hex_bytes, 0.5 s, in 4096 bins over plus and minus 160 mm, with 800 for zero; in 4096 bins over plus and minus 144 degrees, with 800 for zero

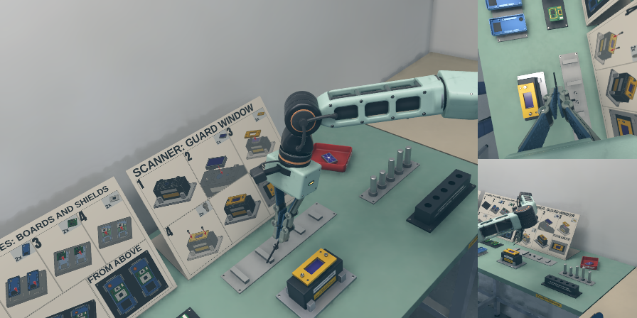R -15 661 645, -24 97 -9, -69 -11 72, 3. Camera 793, -9 57 81, 99 16 0

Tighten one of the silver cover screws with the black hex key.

7A85494EA8216377B5FFF
